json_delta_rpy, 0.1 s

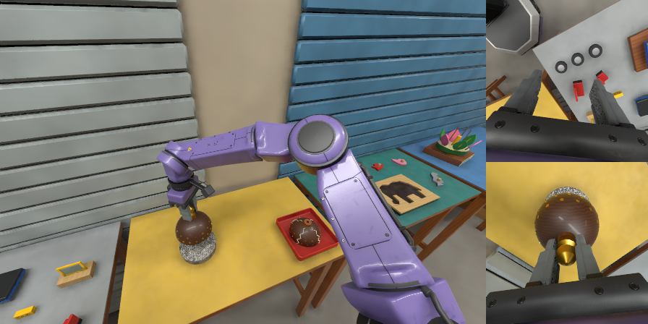R 555 -82 1003, 0 0 -100, -72 70 0, 26. L 321 360 1055, 0 0 -100, 71 71 0, 70. Base. Head -29 36. Camera 127 -42 1483, 71 -39 -58, -48 -88 0

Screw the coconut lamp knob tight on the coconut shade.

{"right": {"grip": 0.48}}
